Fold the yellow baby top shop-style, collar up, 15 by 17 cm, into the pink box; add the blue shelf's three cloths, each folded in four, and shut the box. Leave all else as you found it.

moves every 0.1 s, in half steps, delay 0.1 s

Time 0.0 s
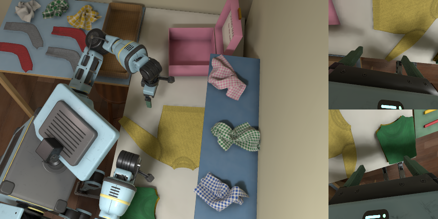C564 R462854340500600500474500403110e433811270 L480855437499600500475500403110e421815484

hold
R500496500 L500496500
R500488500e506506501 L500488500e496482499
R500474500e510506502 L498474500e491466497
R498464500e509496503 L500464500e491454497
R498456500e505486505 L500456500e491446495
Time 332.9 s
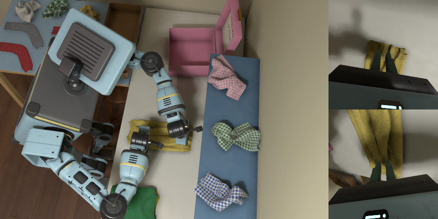C564 R471892401506591541488541410014e448828305 L521894404524595520487524404014e482823465

R493474483480498501500 L492472513483502505500e509480555
R491480481482490501500 L487478520489510506500
R490482477484482498503 L482478527495518507503
R488484474486478498500 L472482539499522508500
R488482472486476498500 L467480548499522508500
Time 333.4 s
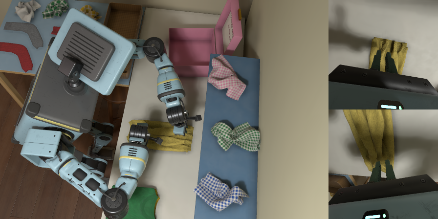C564 R468886395503597526496526403017e449821307 L517887410520598508478512403017e483818480

R485484468486476500500e493476497 L460482555499522508500
R485484468486476500504e491472491 L456484557500522510503
R485486466486478498500 L455484560500522510500
R485488466486478498500 L456484559499522508500
R485490470486478498500 L458490555499522508500
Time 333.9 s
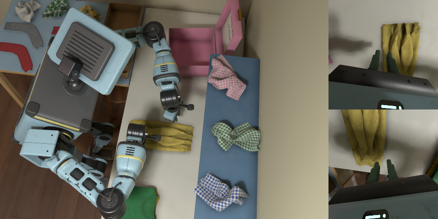C564 R465882387500599514516514402021e447815306 L507882423515599503459509409020e482815496

R488488474486476498503 L461490548500522510504
R490492477486476498500 L468490539500522510500
R493494481486478498500 L476492530499522508500
L488496516
R500498498496496501500 L497500505500504502500
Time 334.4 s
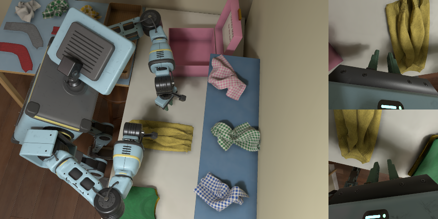C564 R462879380500600501536501407024e446812305 L498879435508600499441504420024e479815511

hold
R500500500500500500500
L498502500500502500500
R498504502502492500500 L492504499500510500500e500496500
R497508507502482498503 L486506498500516500500e500496502
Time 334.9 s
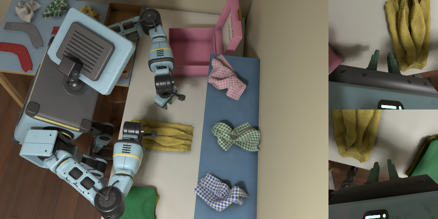C564 R462879380500600500539500408024e446812306 L497879436507600499438503422024e478815511

R493510509500478498500 L479508495500520500500e500498502
R492510511500478498500 L475510496500522498503
R492512511502480498500 L471514496500522498500
R492512513501480496500 L469514495500520500500
R490514514501478496500 L465514495500522500500
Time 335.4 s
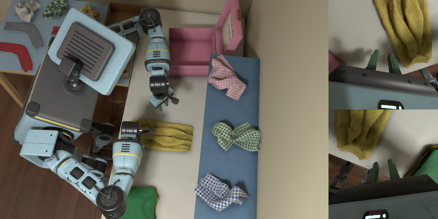C564 R460882383502600501556500417027e448814308 L490882435508600497424504435027e478816512

R490514514502478498500e508502511 L463516494500522498500
R488514514500478498500 L463518494500522498500
R488514516500478498503 L461516494500522500500
R489518518502478498500 L461516494500520500503
R490518516502480498500 L461518494498520500500
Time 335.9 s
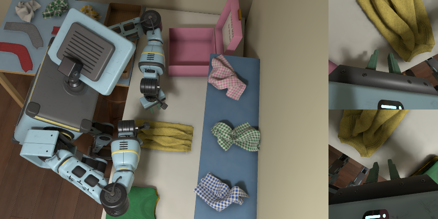C564 R457886387504600502572499430030e451816311 L480886433508600495412505452029e479818511

R488516516502480498500 L459518494498522500500
R486516516502478498500 L459518494500522500500
R486516516502478498500 L458518492500522498500e504502487
R490516516501480496500 L460518492500522498500
R490516516499480496503 L463516494500520500503
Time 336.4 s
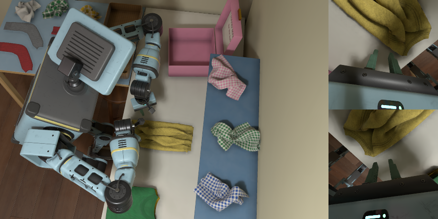C564 R454890391506600505584497446030e454818314 L469891431508599493405505470030e480820508

R488518516500478498500 L461518496500520500500
R490514514502478498500 L463514496500522500500
R490514514502478498500 L467514495500522500500
R490512512502478498500 L469514495500522498500
R492510511500480498500 L471512494500522498500
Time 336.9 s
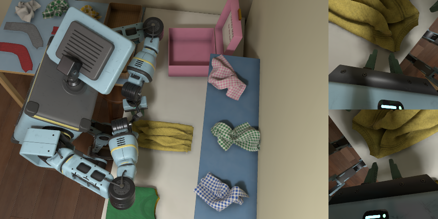C564 R451895395507600507593496464033e456821318 L459895430507599491401506490033e481823505

R492510511500480498503 L473510494500520500500
R494508511502478498500 L477510495500520500503
R495508507502478498500 L481508497500522500500e505496491
R497506505502480498500e502496502 L486506498498520500500
R497502505500488498500 L492502499500512500500
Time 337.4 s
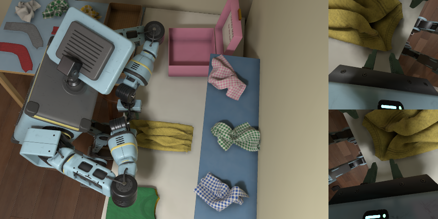C564 R449897398508599509598494481036e457822319 L453898428506599490401506508036e482824502

R500498502500496498500 L498500500500504498500
hold
hold
R500508500 L502506500
R500516502 L500516500
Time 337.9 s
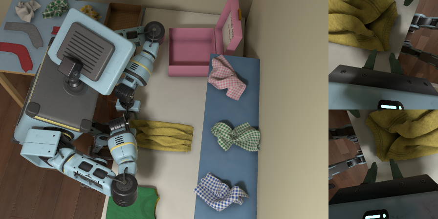C564 R449897398508599510599493487036e457822320 L452898428506599489401507513036e482824501

R502522502 L500522500
R502524502 L498526500
R502526502 L498526498
R500526502 L498524498
R502522500 L500522500
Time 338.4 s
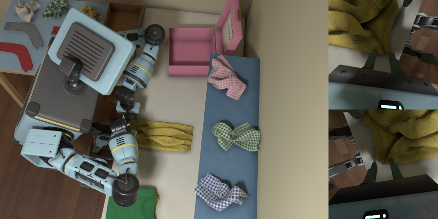C564 R449903398508599509599493487036e458825321 L452904428506599489401507513036e482828501

R500516500 L500516500
R500508500 L500508500
R502504500500500500497 L500506500500500500497
R504502499 L502506500
R504502499500500500496 L506506499500500500496
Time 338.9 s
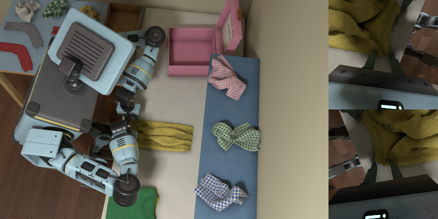C564 R450906398509599509599493487033e458828321 L451907428505599489401507513034e482830500

R506502499 L508506499
R506502499500500502495 L510504498500500498494
R508502499 L512504498
R506502499500500500496 L510504498500500500496
R506502499 L510504498
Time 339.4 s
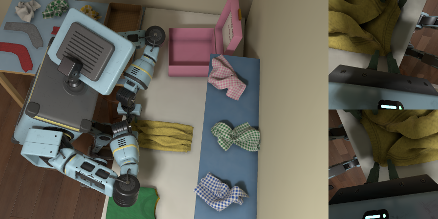C564 R451906398508599510599493487024e458828321 L452907428505599489401507514024e482830501

R506502499500500500495 L508504499500500500495
R508502499 L508504501
R508502499500500500495 L506504501500500500495
R508502499 L508504499
R506502499500500502497 L508504499500500500497
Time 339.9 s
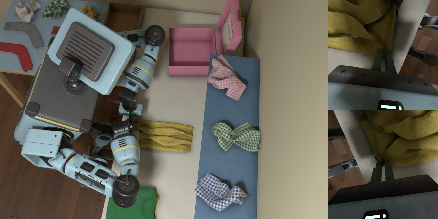C564 R452906398509599510599493487010e458828321 L454907428505599489401507514011e482830501

R506502499
R508504497 L506506501500498500497
L506506501
L504506501500500500505
hold
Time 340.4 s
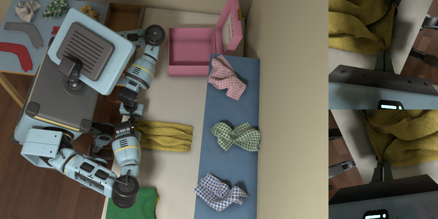C564 R453906398508599510599493487006e458827320 L455907428505599488401507513003e482830502

hold
R500500500 L502500500500500500500
hold
hold
L500502500
hold
